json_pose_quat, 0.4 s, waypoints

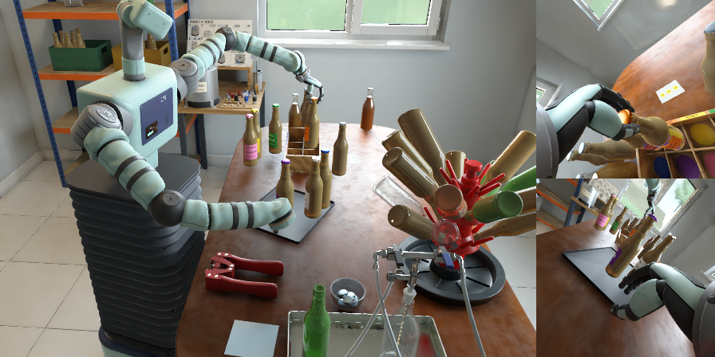R 509 -40 97, -20 24 -95, 4 97 23, 30, tips 12 18 104, 20 61 105, 5 61 106. L 439 677 253, 0 0 -100, -79 -61 0, 20, tips 13 -22 104, 20 -52 105, 5 -56 106. Base. Camera 845 -1116 899, -28 82 -49, 95 32 0
{"right": {"position": [0.509, -0.040, 0.097], "rotation": [0.103, -0.009, -0.987, -0.120], "gripper": 0.030, "thumb": [0.012, 0.018, 0.104], "index": [0.020, 0.061, 0.105], "middle": [0.005, 0.061, 0.106]}, "left": {"position": [0.439, 0.677, 0.253], "rotation": [0.002, 0.898, -0.439, 0.000], "gripper": 0.020, "thumb": [0.013, -0.022, 0.104], "index": [0.020, -0.052, 0.105], "middle": [0.005, -0.056, 0.106]}, "base": [0.000, 0.000, 0.000]}

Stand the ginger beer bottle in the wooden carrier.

{"right": {"position": [0.508, -0.041, 0.097], "rotation": [0.102, -0.009, -0.987, -0.121], "index": [0.020, 0.060, 0.105], "middle": [0.005, 0.060, 0.105]}, "left": {"position": [0.437, 0.676, 0.249], "rotation": [0.001, 0.900, -0.436, 0.001], "gripper": 0.005, "thumb": [0.015, -0.043, 0.098], "index": [0.018, -0.043, 0.102], "middle": [0.005, -0.044, 0.100]}, "base": [0.000, 0.001, 0.000]}
